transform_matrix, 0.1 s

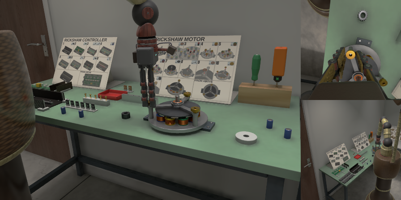R 73 -557 94, 0 0 -100, 94 -35 0, 33. Base. Camera -722 -466 361, 94 -11 -32, -13 -99 -5
matrix: 0.351 0.936 0.000 0.073 0.936 -0.351 -0.002 -0.557 -0.002 0.000 -1.000 0.094; gripper: 0.033
base: 0.000 0.000 0.000

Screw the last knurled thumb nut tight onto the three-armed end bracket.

matrix: 0.209 0.978 0.000 0.074 0.978 -0.209 -0.009 -0.557 -0.009 0.002 -1.000 0.094; gripper: 0.018
